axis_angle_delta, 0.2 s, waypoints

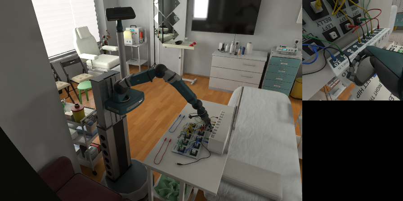R 719 211 991, 63 -41 -66, 3 86 -50, 2, tips 17 34 107, 19 56 109, 6 45 63. Base. Camera 1026 -962 1915, -51 71 -49, 82 57 -3

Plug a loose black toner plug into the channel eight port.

position: -3.0 5.0 -1.2; rotation: -0.40 0.19 0.89 11.2; gripper: 0.0; thumb: 0.3 1.2 -0.8; index: 0.3 -1.3 -0.8; middle: 0.0 0.0 0.0
base: 0.0 0.0 0.0
